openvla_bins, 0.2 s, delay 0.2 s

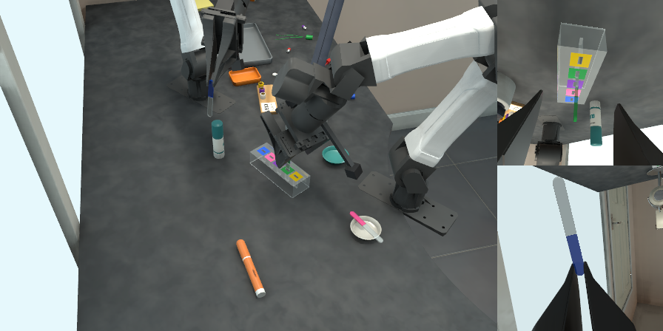R -67 -157 903, -24 85 -46, 97 22 -11, 9. L 94 -17 997, -37 35 86, -79 37 -49, 75. Camera 768, -1 -72 -69

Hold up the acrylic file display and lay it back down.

128 128 128 128 128 128 0 130 132 132 130 131 124 255
